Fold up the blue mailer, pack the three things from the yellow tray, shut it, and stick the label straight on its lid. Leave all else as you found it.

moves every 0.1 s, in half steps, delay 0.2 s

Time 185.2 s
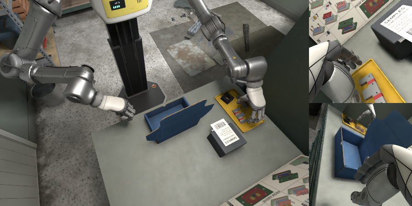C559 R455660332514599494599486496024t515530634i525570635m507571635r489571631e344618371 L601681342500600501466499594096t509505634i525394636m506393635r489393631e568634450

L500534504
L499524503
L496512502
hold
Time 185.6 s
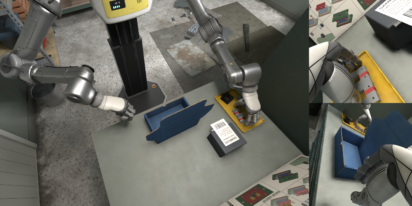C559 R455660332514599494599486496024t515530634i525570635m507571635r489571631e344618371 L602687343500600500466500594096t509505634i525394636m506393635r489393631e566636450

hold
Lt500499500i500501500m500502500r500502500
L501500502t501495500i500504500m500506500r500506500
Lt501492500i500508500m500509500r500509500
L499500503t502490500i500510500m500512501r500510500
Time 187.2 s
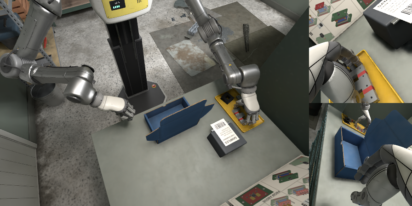C559 R455660332514599494599486496024t515530634i525570635m507571635r489571631e344618371 L601688342500600500466500594079t511496634i525401636m506401635r489401631e566636450

L499444503t501473498r500505500
L494424506498502501500t501473498
L482422514498506501500t501473498
L458436531500520500500t501473498
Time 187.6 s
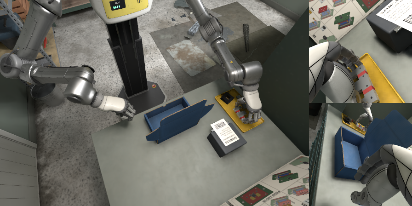C559 R455660332514599494599486496024t515530634i525570635m507571635r489571631e344618371 L601677343500600500466500594079t511496634i525402636m506401635r489401631e568635451

L434452546500536500500t500473498
L419466557500544500500t500473498
L412472556501546502500t500473498
L406478550501546502500t500473498
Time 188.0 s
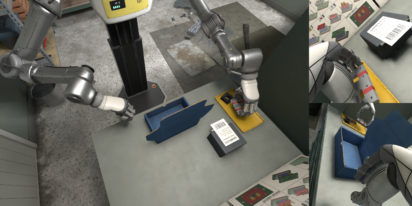C559 R455660332514599494599486496024t515530634i525570635m507571635r489571631e344618371 L587668352501600499490501600079t511496634i525402636m506401635r489401631e572635461

L403482540501546502500t500473498
L399488527501548502500t500473498
L396490512501548502500t500473498
L394494500501548502500t500473498e497500472
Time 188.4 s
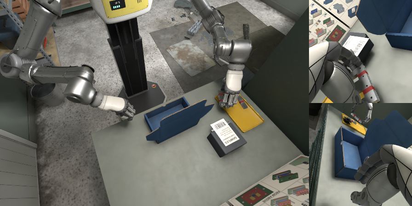C559 R455660332514599494599486496024t515530634i525570635m507571635r489571631e344618371 L567665359501600499523500597079t511496634i525402636m506401635r489401631e574634469

L395496490501546502500t500473498
L396498483501546502500t500473498
L396498478501544502500t500473498
L397498473501544502500t500473498
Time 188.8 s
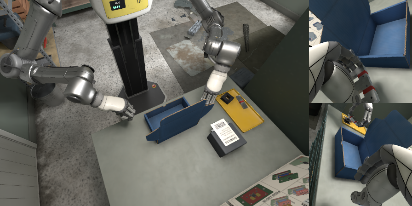C559 R455660332514599494599486496024t515530634i525570635m507571635r489571631e344618371 L546665357501600500553499585079t511496634i525402636m506401635r489401631e573634462

L401498467499546503500t500473498
L404498460498546501500t500473498
L407498457498544501500t500473498
L419498459501538502500t500473498
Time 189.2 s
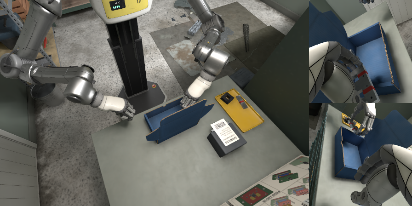C559 R455660332514599494599486496024t515530634i525570635m507571635r489571631e344618371 L528666350501600500575499566079t511496634i525402636m506401635r489401631e570632448

L432496466501534502500t500473498e464488428
L451496476498524501500t500473498e470492448
L467496486498516501500t500473498
L486496496t500473498
